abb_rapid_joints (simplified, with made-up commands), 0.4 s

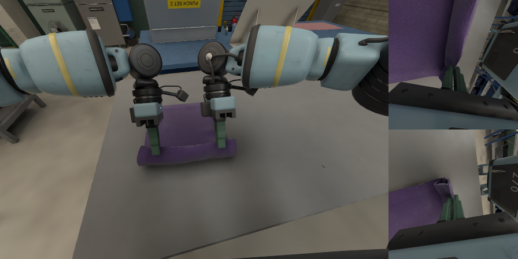R joints 139 18 -107 82 -45 101 -34, 454 -88 71, -59 -6 -81, -80 -7 59, 5. L joints 137 23 -104 88 135 -96 -23, 441 85 71, -59 -5 -81, -81 -8 59, 5. Torso joints 280. Base. Head -3 48. Camera 231 -4 378, 67 -3 -74, -5 -100 0
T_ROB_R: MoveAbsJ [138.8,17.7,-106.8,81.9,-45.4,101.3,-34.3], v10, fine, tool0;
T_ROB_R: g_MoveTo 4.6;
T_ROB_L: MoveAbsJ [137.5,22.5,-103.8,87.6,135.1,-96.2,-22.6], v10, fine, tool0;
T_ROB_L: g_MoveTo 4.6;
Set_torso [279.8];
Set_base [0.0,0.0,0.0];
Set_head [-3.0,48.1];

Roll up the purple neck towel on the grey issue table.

T_ROB_R: MoveAbsJ [140.5,18.6,-106.9,84.6,-45.5,99.5,-33.3], v30, fine, tool0;
T_ROB_R: g_MoveTo 0.8;
T_ROB_L: MoveAbsJ [139.5,23.1,-104.4,90.1,135.0,-94.8,-21.4], v30, fine, tool0;
T_ROB_L: g_MoveTo 1.5;
Set_base [0.0,-0.2,0.0];
